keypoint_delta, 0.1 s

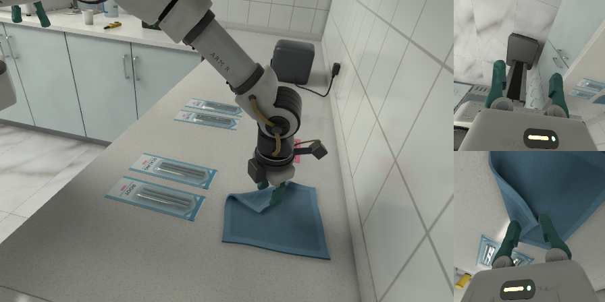R 119 383 442, 10 98 18, 46 11 -88, 30. L -507 185 838, 0 100 0, 97 0 -23, 72. Camera 441, 5 55 83, 100 -9 0

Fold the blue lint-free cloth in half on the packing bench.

R512503526490507479509498491 L500500500
